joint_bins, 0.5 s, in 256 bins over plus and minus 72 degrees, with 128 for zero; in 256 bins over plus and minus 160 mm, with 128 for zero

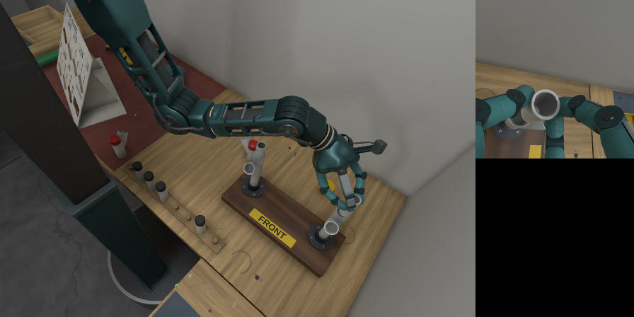R joints 66 16 99 10 -57 111, 255 -530 288, -20 -71 -68, -96 27 -1, 16, tips 0 -31 155, 7 4 152, -8 5 152. Torso joints 831. Base. Camera -135 -512 832, 46 36 -81, 67 -74 6

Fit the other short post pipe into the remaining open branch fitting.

126 128 123 127 132 130 2 128 128 128 128 128 128 128 128 128 128 128 128 128
